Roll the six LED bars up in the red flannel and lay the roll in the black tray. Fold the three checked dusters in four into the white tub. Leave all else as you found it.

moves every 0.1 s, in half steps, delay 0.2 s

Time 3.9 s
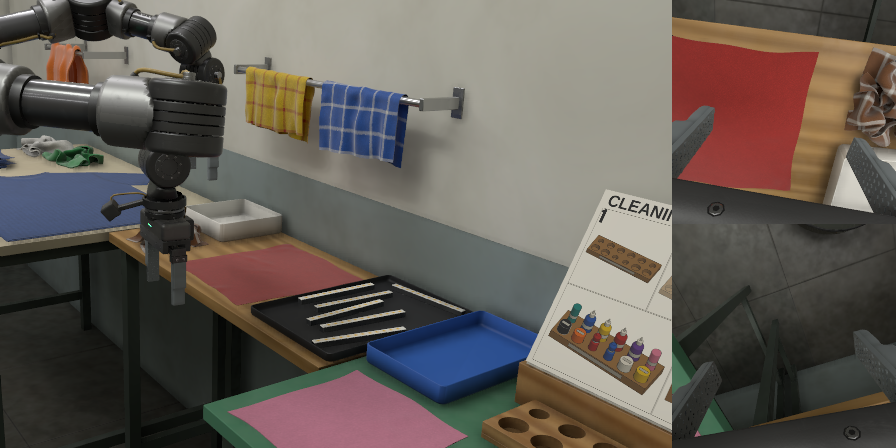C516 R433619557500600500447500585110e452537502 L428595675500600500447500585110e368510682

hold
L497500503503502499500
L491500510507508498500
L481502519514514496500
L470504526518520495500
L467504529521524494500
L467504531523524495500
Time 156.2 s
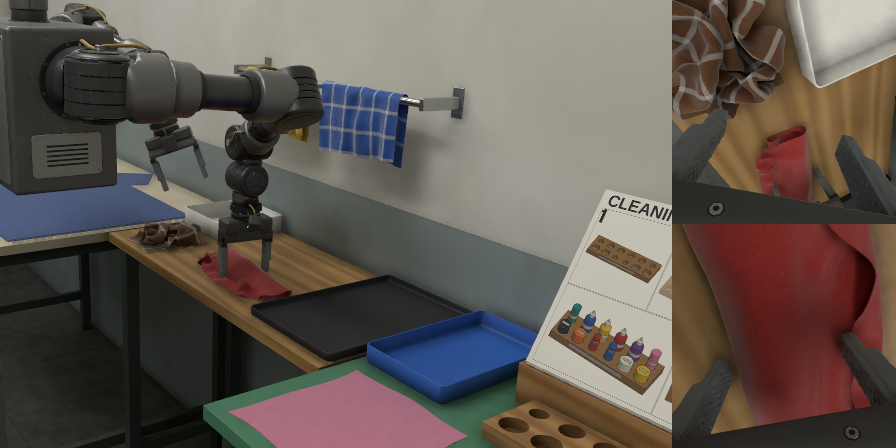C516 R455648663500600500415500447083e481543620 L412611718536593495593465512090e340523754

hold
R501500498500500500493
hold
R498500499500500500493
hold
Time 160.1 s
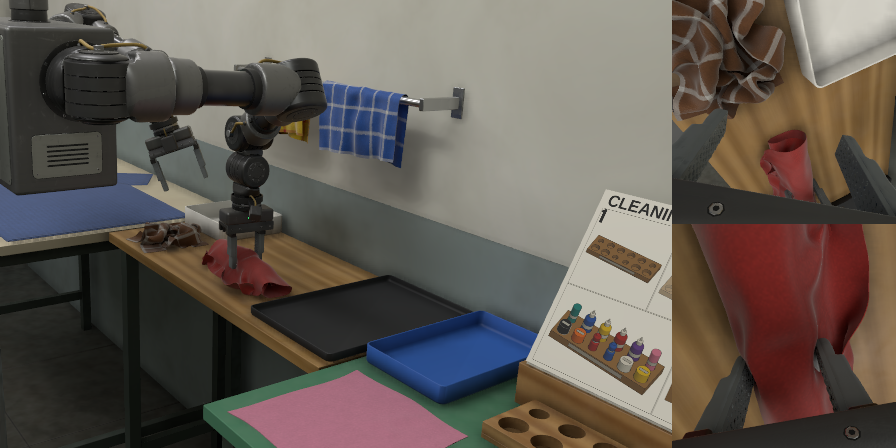C516 R455640662500600500415500447051e482537619 L412611718536593495593465512090e340523754

R503458499
R503458499
R503468497
R503478499
R500488500
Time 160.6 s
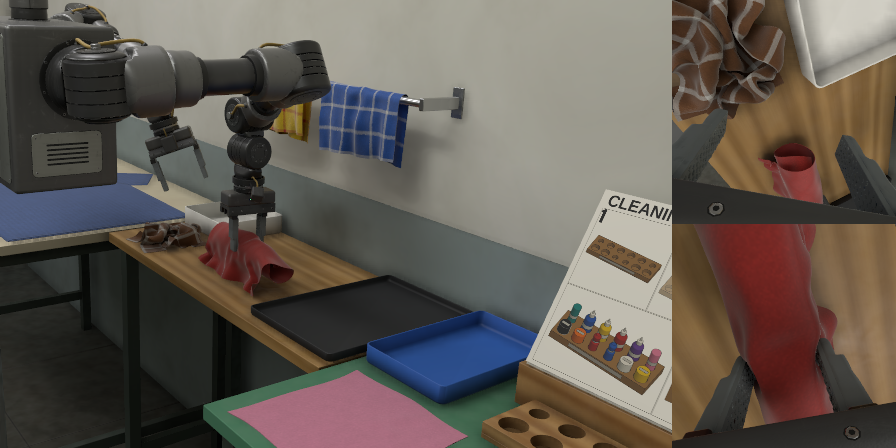C516 R456631662500600500415500447051e483530617 L412611718536593495593465512090e340523754

hold
hold
hold
hold
hold
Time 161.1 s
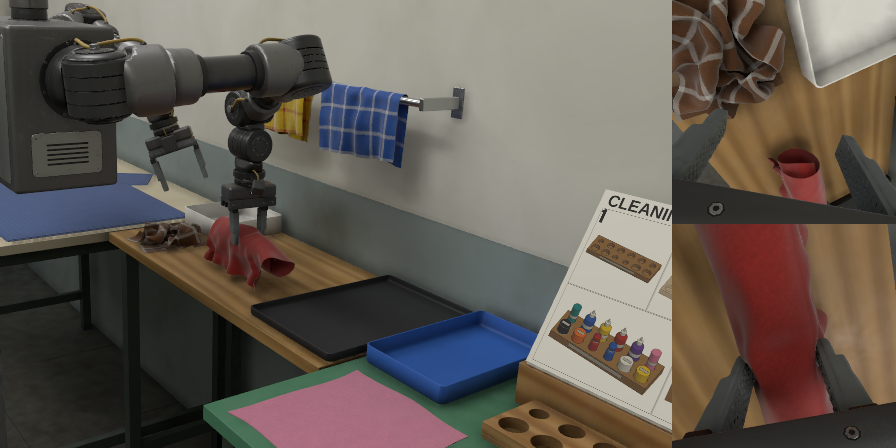C516 R456629662500600500415500447051e483529617 L412611718536593495593465512090e340523754

hold
hold
hold
hold
hold
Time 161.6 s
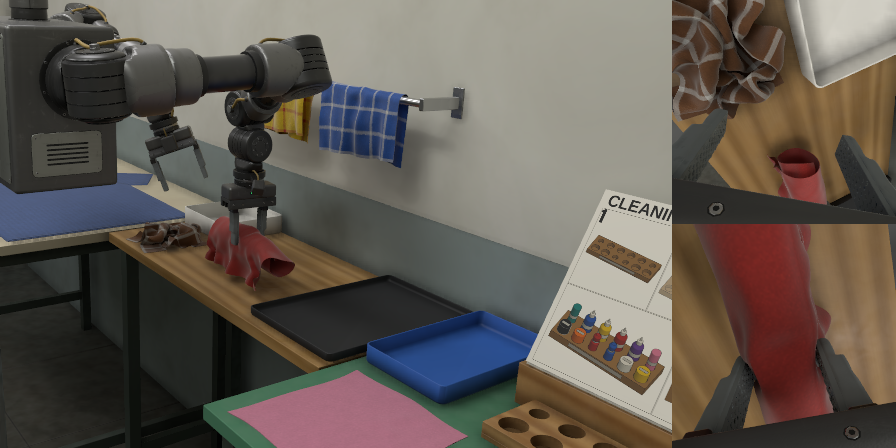C516 R456629662500600500415500447051e483529617 L412611718536593495593465512090e340523754

hold
hold
hold
hold
hold
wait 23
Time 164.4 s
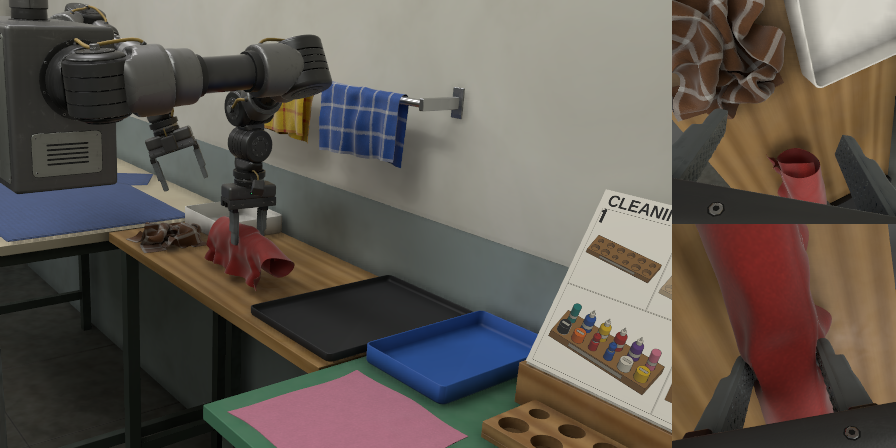C516 R456629662500600500415500447051e483529617 L412611718536593495593465512090e340523754

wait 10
R506490494500502500500
R515482486500506500500
R524472478500510500500
R532466473500512500500
R536466467500514500500
R538470466500514500500
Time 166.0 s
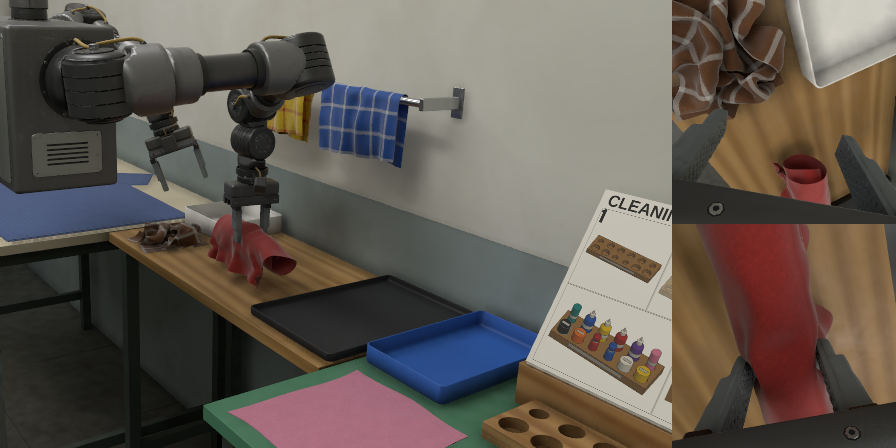C516 R459625659500600500413500451051e486526612 L412611718536593495593465512090e340523754

R540476467500516500500e520476458
R540484467500518500500
R541490465500524500500
R541494463500528500500
R543496464500532500500
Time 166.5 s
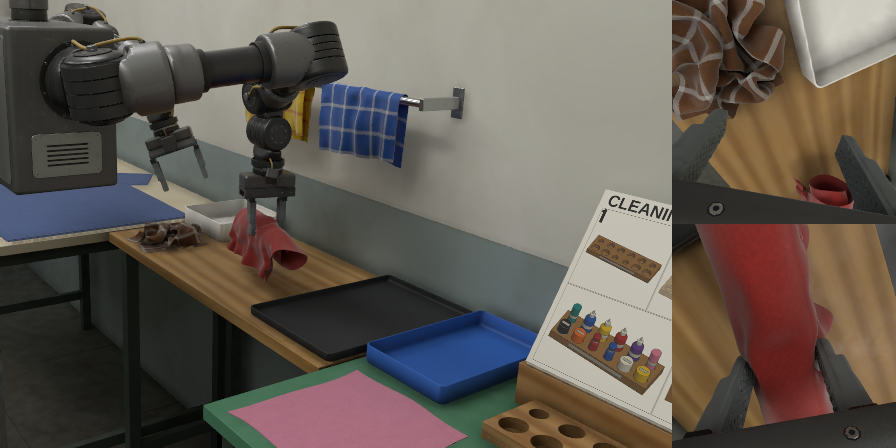C516 R468620651500600500407500463051e492522601 L412611718536593495593465512090e340523754

R544498462500532500500
R544496462500532500500
R546496462500530500500
R546496462500530500500
R547496460501530498500
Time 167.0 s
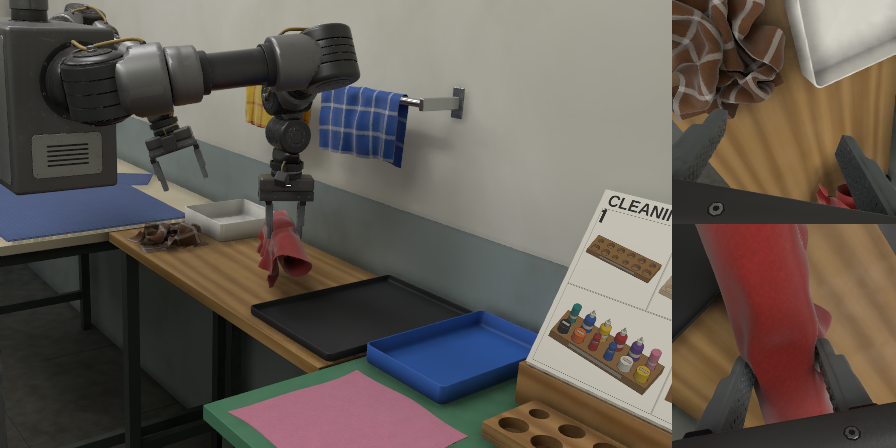C516 R479619642500600500401500488051e497522589 L412611718536593495593465512090e340523754

R547496460501532498500e510494455
R547496459500532500500
R547496459500532500500
R549496459500530500500
R549496459500530500500
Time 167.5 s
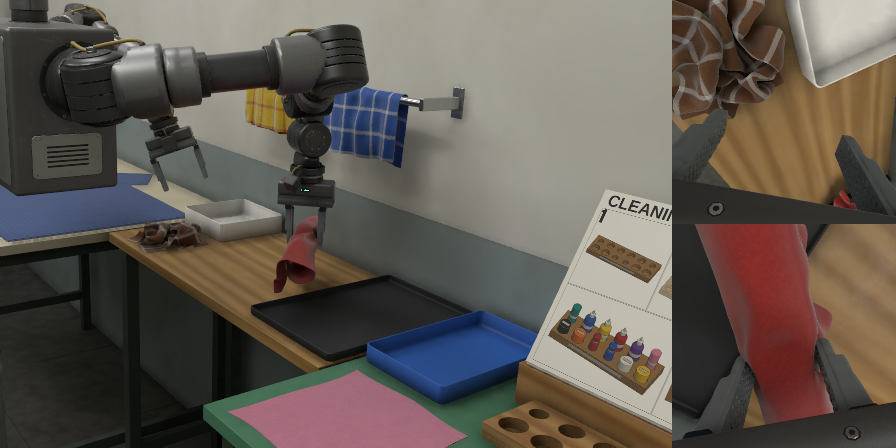C516 R490619633500600500401500514051e500522578 L412611718536593495593465512090e340523754

R549498459500532500500
R549498459500532500500
R547498459498532499500
R547496459500530500500e503500465
R547496459501530498500e502498461
